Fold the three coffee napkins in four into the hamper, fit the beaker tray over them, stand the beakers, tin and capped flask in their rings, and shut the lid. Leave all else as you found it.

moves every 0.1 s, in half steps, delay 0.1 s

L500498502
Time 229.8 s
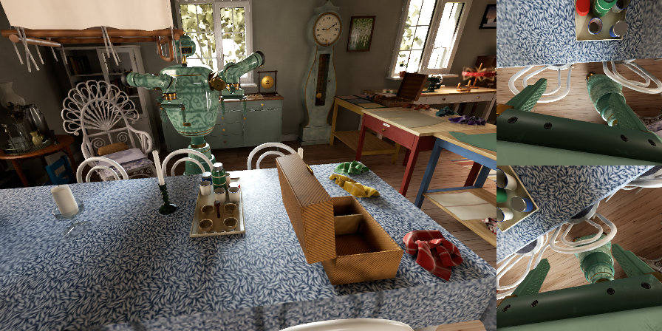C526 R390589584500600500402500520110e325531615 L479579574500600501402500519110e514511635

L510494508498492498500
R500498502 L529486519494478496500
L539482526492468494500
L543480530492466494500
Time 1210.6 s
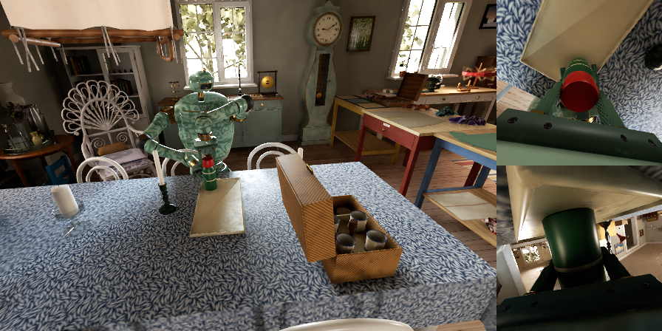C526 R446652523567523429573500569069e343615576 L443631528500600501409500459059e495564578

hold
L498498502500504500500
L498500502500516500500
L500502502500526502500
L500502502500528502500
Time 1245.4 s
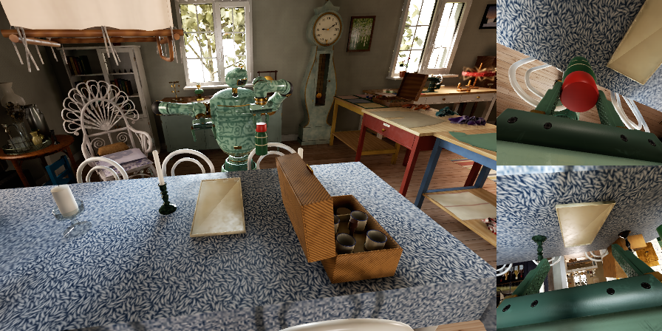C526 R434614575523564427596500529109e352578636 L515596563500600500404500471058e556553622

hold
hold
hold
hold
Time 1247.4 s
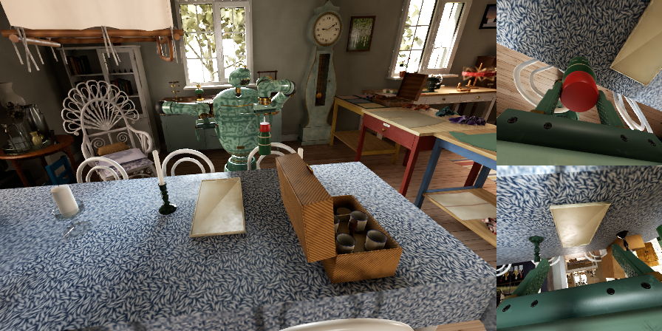C526 R439614576522564427596500529109e357578638 L520596564500600500404500472058e561553622

B500506499
B499505500
B499505500
B500506499
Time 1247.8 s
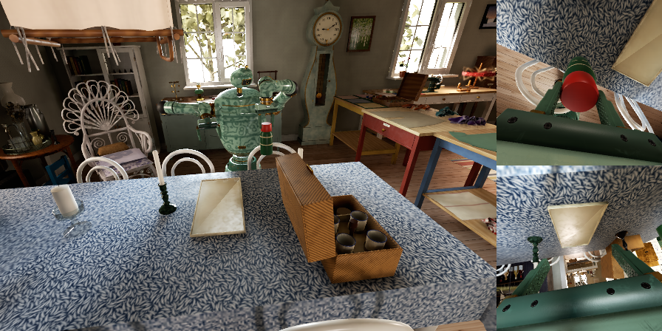C526 R441614576522564427596500529109e360578638 L522597564500600500404500472058e564553622

B500505499
B500505499
B500505499
B500505499
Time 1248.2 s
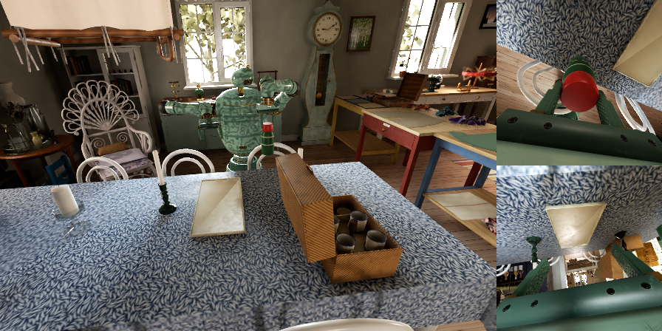C526 R443614577522564427596500528109e362578639 L524596564500600500404500472058e566553622

B500504500
B500504499
B500504499
B500503500
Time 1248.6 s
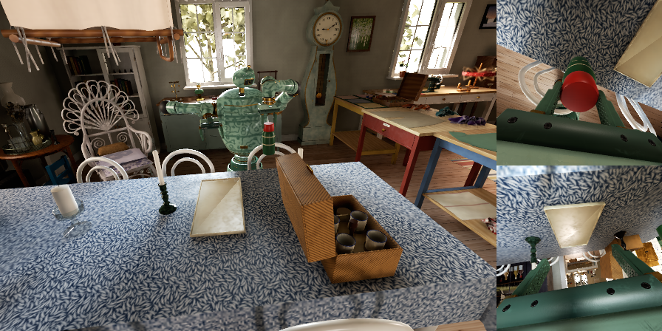C526 R444614577522564427596500528109e363578639 L526596564500600500404500472058e567553622

B499503500
hold
B500502499
hold
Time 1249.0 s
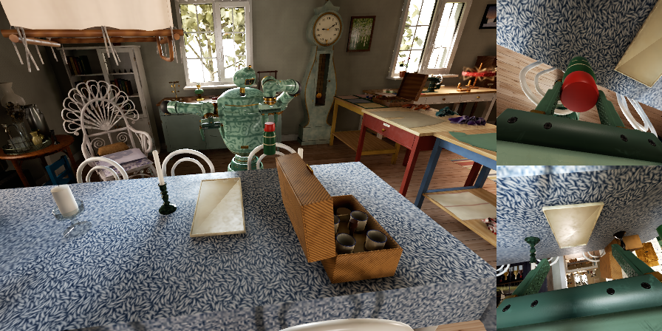C526 R445614577522564427596500528109e365578639 L527596564500600500404500472058e569553622

B500502500
hold
hold
hold
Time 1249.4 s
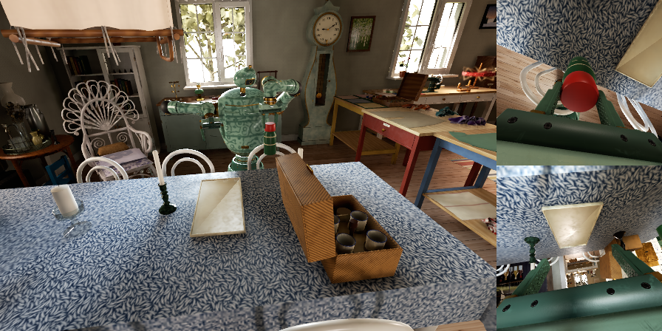C526 R446614577522564427596500528109e365578639 L527596564500600500404500472058e569553622

hold
B500501500
hold
B500502499
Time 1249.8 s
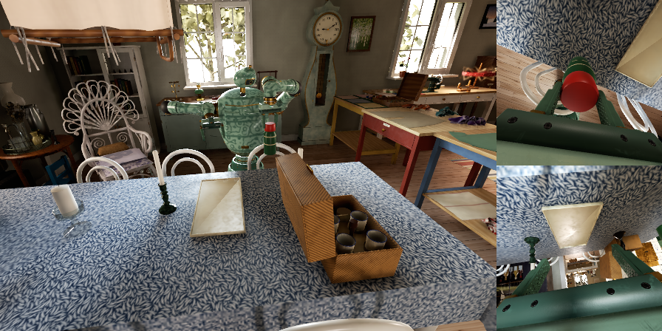C526 R446614577522564427596500528109e365578639 L527596564500600500404500472058e569553622

B500503499
B500503499
B500503500
B500504500
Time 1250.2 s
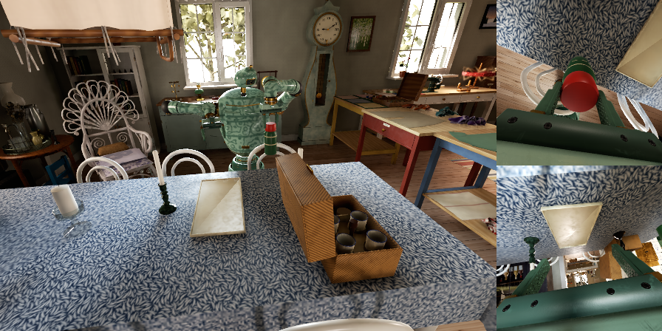C526 R447614577521564426596500528109e367578640 L528596564500600500404500472058e570553622

B500504499
B500504499
B500504499
B500505499
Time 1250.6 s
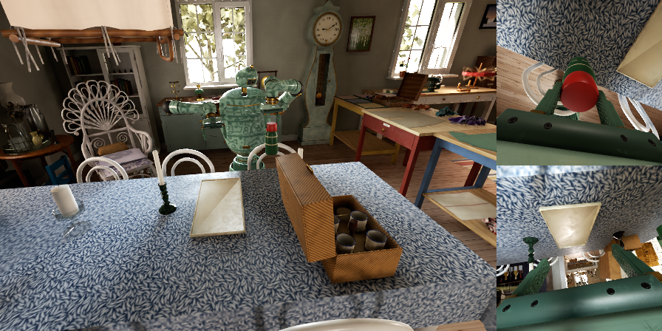C526 R448614577521564426596500528109e368578640 L530596564500600500404500473058e572553622

B499505500
B499505500
B500505499
B500505499
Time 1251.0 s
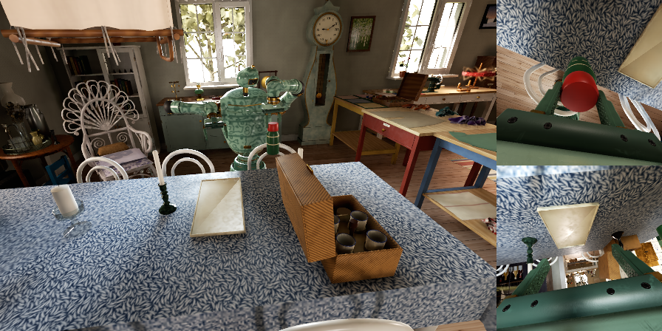C526 R450614578521564426596500528109e370578640 L532596564500600500404500473058e574553622

B500506499
B500506499
B500505499
B500505499
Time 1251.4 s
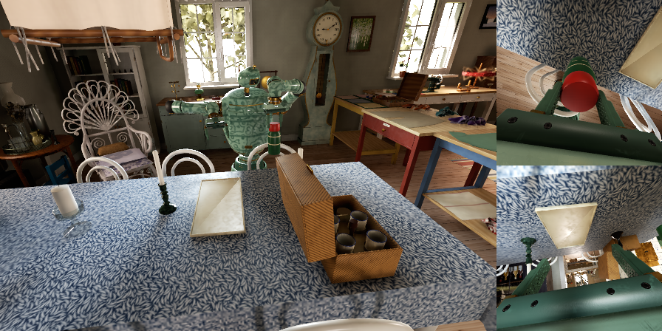C526 R453614578521564426596500527109e372578641 L534596564500600500404500473058e576553622

B500505499
B499505499
B499505499
B500505499
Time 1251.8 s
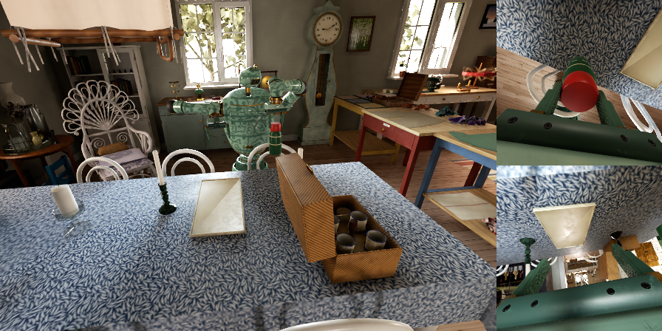C526 R454614578521564426596500527109e374578641 L535597564500600500404500473058e578553622

B500505500
B500505500
B500504499
B500503499
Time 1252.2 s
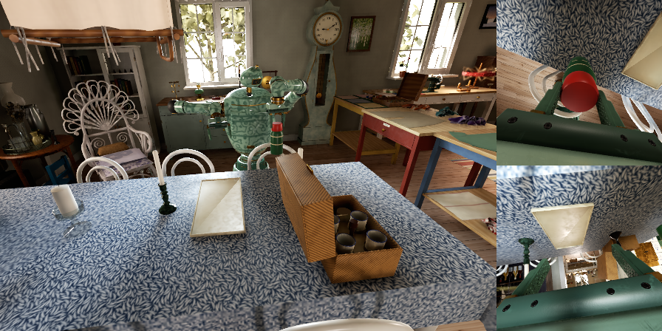C526 R456614578521564426596500527109e376578641 L537597564500600500404500474058e580553622

B500503500
B500503500
B500503499
hold
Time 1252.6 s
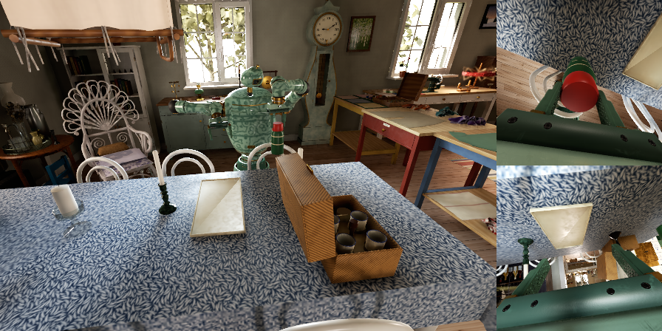C526 R457614578521564426596500527109e377578642 L538597564500600500404500474058e581553621

B500502500
hold
hold
hold
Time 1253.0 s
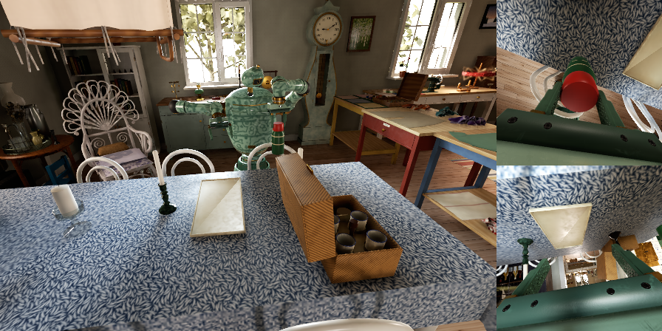C526 R458614578520564426596500527109e378578642 L539597564500600500404500474058e581553621

hold
B500501500
hold
B500502499
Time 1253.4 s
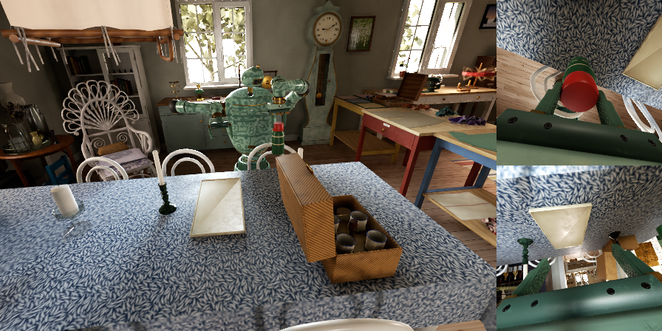C526 R458614578521564426596500527109e378578642 L539596564500600500404500474058e582553621

hold
B500502500
B499503500
B499504499
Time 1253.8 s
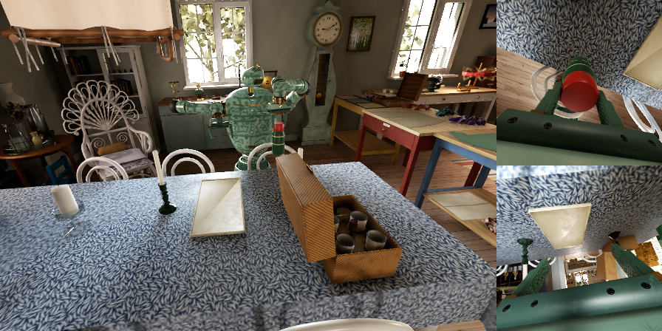C526 R459614578520564426596500527109e379578642 L540597564500600500403500474058e583553621

B500504499
B500504500
B500504500
B500504499
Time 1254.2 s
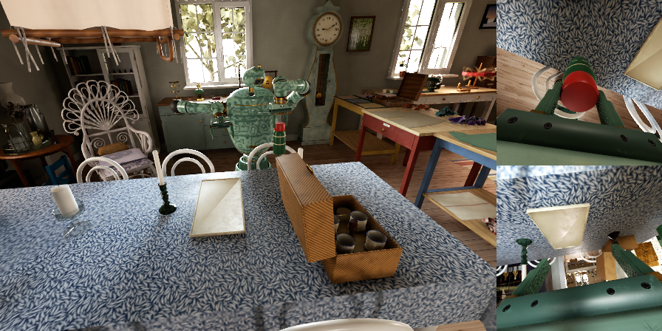C526 R460614579520564426596500526109e380578642 L541597564500600500403500474058e584553621

B500505499
B500505499
B500505499
B500505499
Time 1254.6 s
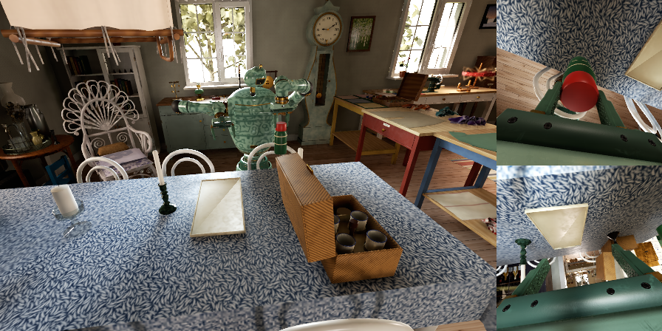C526 R462614579520564426597500526109e382578643 L543597564500600500403500474058e586553621

B500505499
B499506499
B499506499
B500505499
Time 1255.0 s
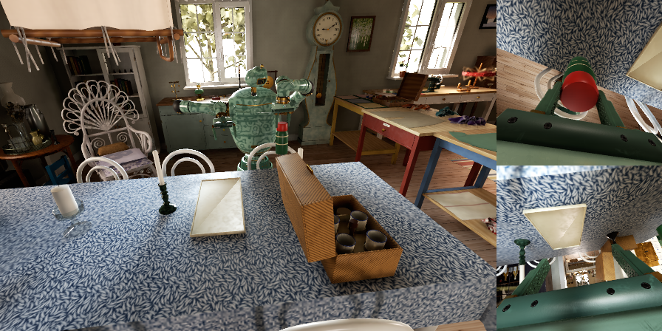C526 R464614579520564426597500526109e384578643 L545597564500600500403500475058e588553621

B500505500
B500505499
B500505499
B500505499
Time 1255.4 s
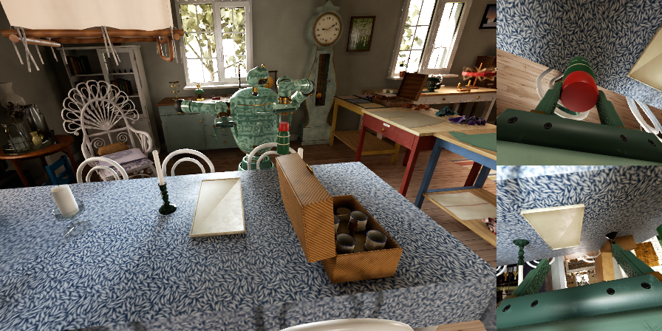C526 R465614579520564426597500526109e386578644 L546596564500600500403500475058e590553621

B500505499
B500505500
B500505500
B500504499
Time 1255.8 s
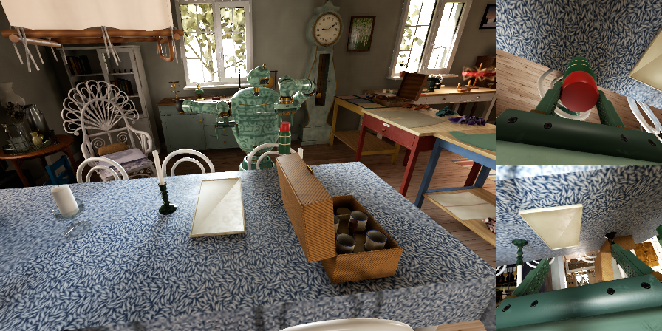C526 R467614579520564426597500525109e388578644 L548596564500600500403500475058e592553621

B499503499
B499503500
B500503500
B500503499
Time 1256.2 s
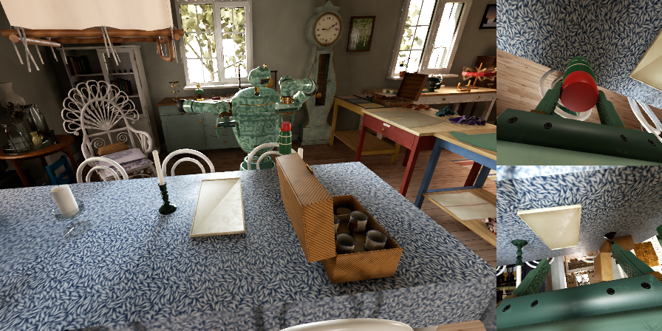C526 R469614580519564426597500525109e390578644 L550596564500600500403500475058e593553621

hold
B500501500
B500501500
hold
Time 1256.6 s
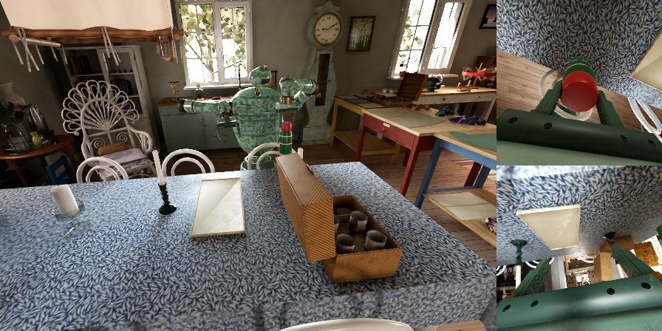C526 R469614580519564426597500525109e390578644 L550596564500600500403500475058e594553621

hold
hold
B500501500
hold
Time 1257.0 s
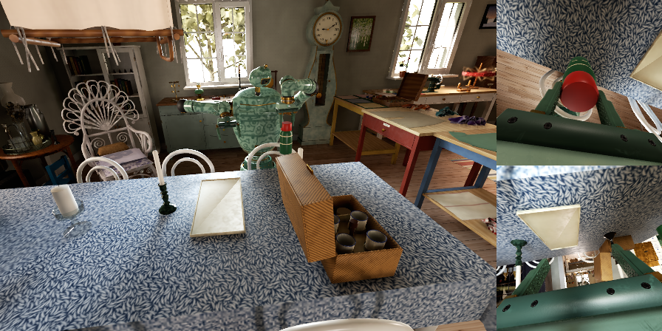C526 R469614580519564426597500525109e391578644 L550596564500600500403500475058e594553621

B500502500
B500502500
B500503499
B500503499
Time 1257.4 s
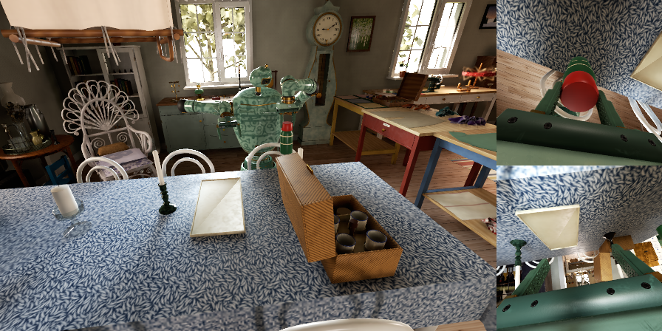C526 R470614580519564426597500525109e392578645 L551596564500600500403500475058e595553621

B500503499
B500504500
B500504500
B500504499
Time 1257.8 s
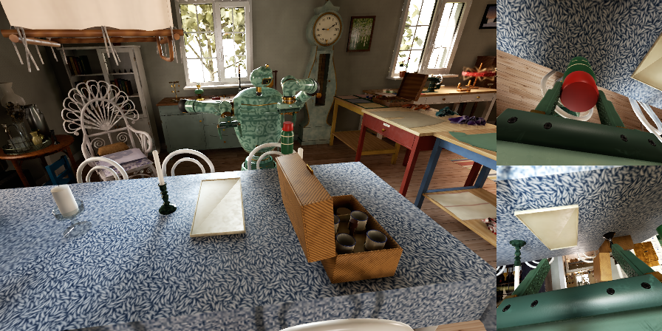C526 R471614580519564426597500525109e393578645 L552596564500600500403500475058e596553621

B500504499
B500505499
B499505499
B499505499
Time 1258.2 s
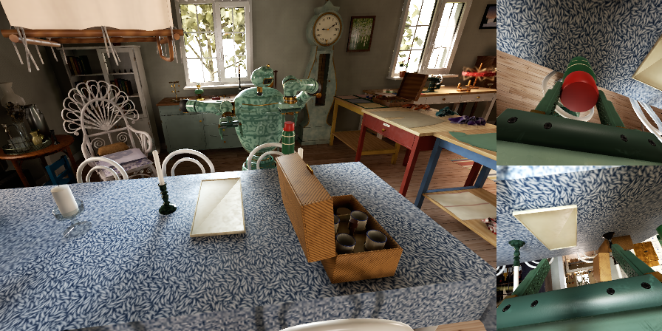C526 R473614580519564426597500525109e395578645 L554597564500600500403500476058e598553620

B500505500
B500506499
B500506499
B500505499
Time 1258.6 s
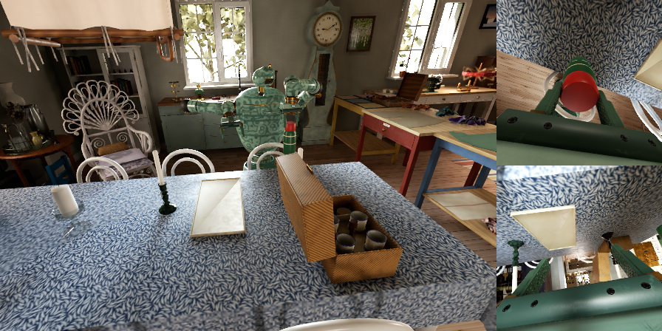C526 R475614580519564426597500524109e397578646 L556597564500600500403500476058e600553620

B500505499
B500506499
B500506499
B499505500
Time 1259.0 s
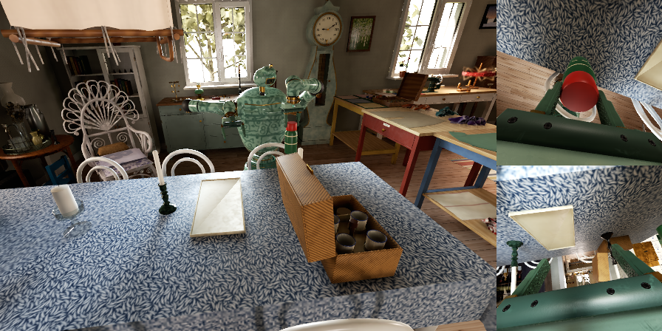C526 R477614580519564426597500524109e399578646 L558596564500600500403500476058e602553620

B499505500
B500505499
B500504499
B500504499
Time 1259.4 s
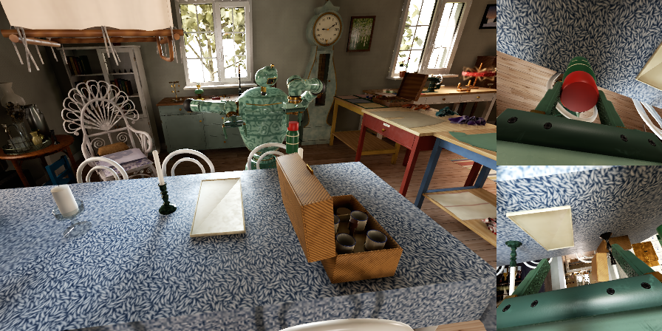C526 R479614580518564426597500524109e401578646 L560597564500600500403500476058e604553620

B500504499
B500504500
B500503500
B500503499
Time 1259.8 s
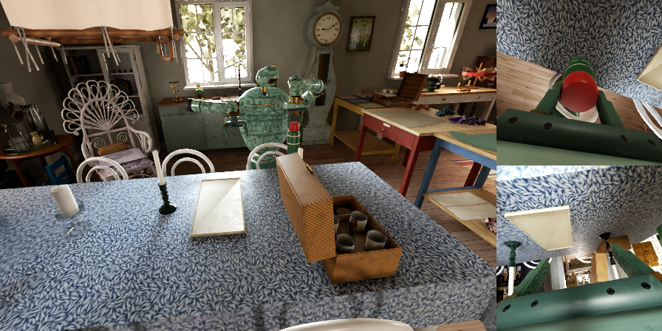C526 R480614581518564426597500524109e402578646 L561596564500600500403500477058e605553620

hold
B500502500
hold
B500501500
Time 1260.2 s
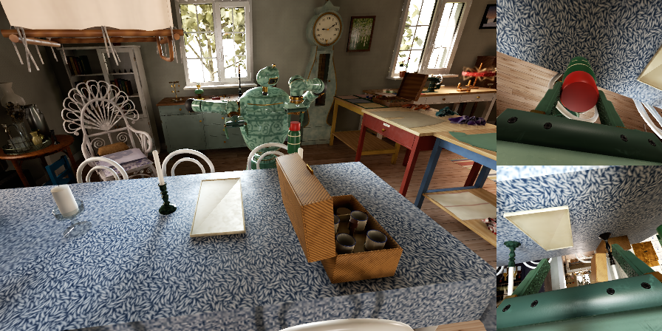C526 R481614581518564426597500524109e403578647 L562596564500600500403500477058e606553620

hold
hold
B500501500
hold
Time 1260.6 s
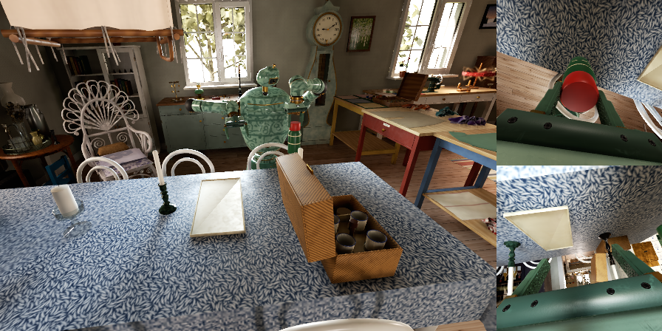C526 R481614581518564426597500524109e403578646 L562596564500600500403500477058e606553620

B500501499
B500501499
B500502500
B500503500
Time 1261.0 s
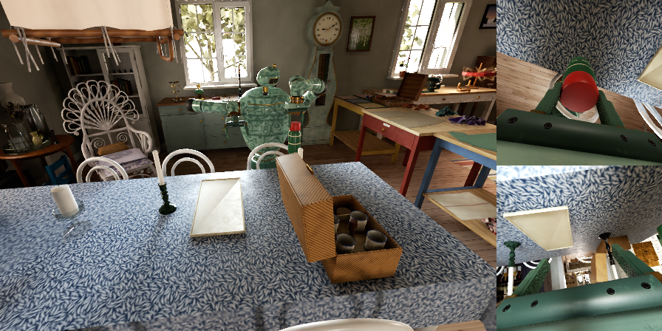C526 R482614581518564426597500524109e404578647 L562596564500600500403500477058e607553620

B500503500
B499503500
B499503499
B500504499
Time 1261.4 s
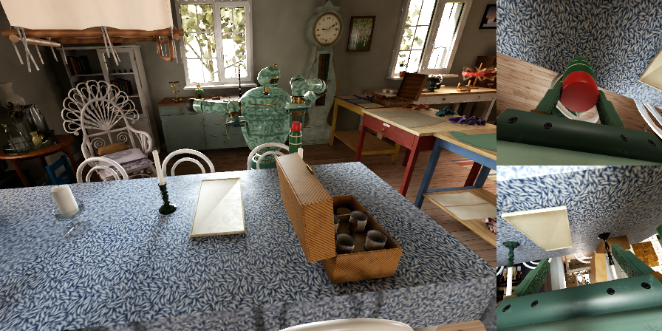C526 R483614581518564426597500524109e405578647 L563597564500600500403500477058e608553620

B500504499
B500505499
B500505499
B500505499
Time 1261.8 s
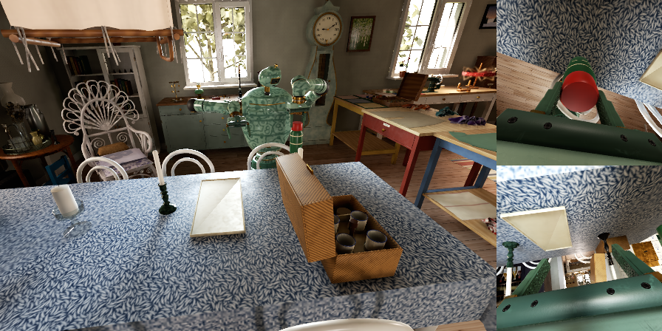C526 R485614581518564426597500523109e407578647 L565596564500600500403500477058e610553619

B500505500
B500505500
B500505499
B499505499
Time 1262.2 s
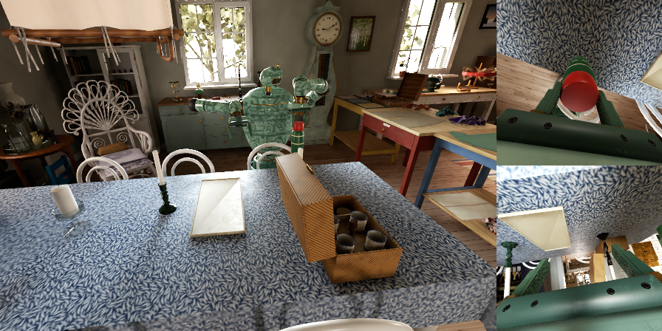C526 R486614581518564426597500523109e409578647 L567597563500600500403500477058e611553619

B499506499
B500506499
B500505499
B500505499
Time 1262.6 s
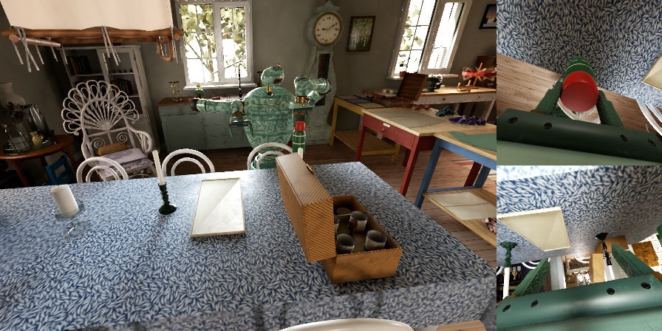C526 R488614581517564425597500523109e411578648 L569596564500600500403500478058e614553619

B500505499
B500505499
B500505500
B500505499
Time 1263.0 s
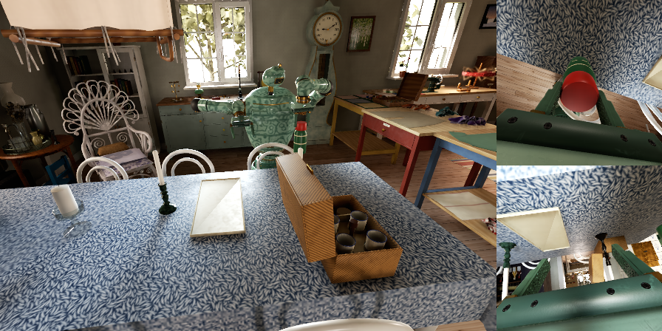C526 R490614581517564425597500522109e413578648 L570596563500600500402500478058e615553619

B500505499
B499504499
B499504500
B500504500
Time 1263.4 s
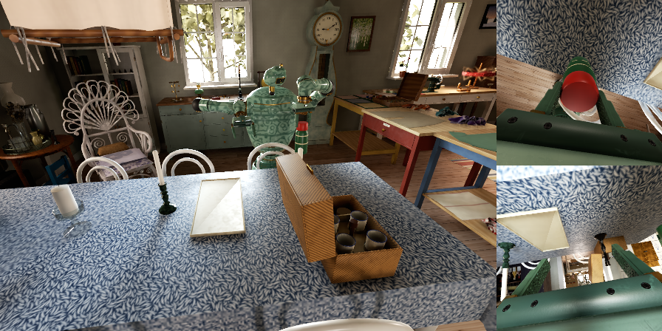C526 R492614582517564425597500522109e415578649 L572596564500600500402500478058e618553619

B500503499
B500503499
hold
B500502500
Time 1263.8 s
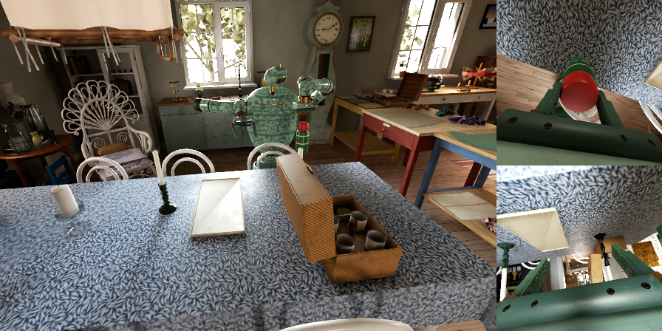C526 R493614582517564425598500522109e416578649 L573596563500600500402500478058e619553619

hold
B500501500
hold
hold
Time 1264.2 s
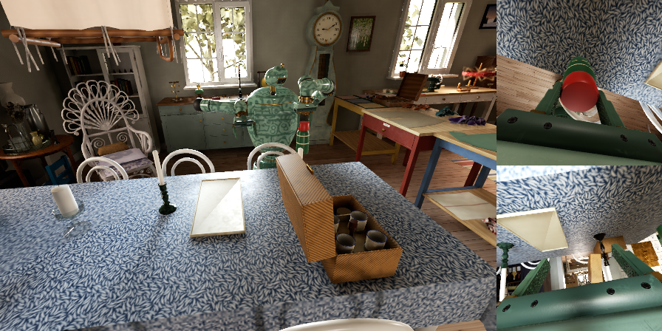C526 R493614582517564425598500522109e417578649 L574596563500600500402500478058e619553619

B500501500
hold
hold
B500501499
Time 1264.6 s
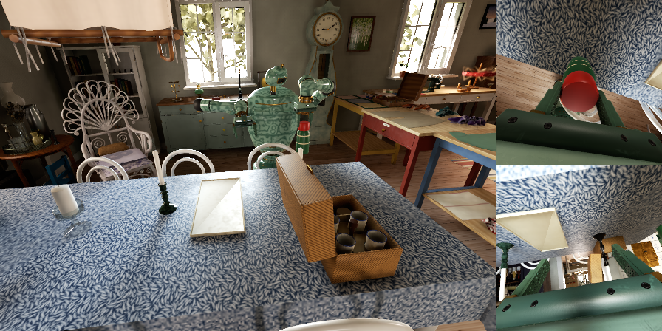C526 R494614582517564425598500522109e417578649 L574596563500600500402500478058e619553619

B500502499
B500503500
B500503500
B500503499
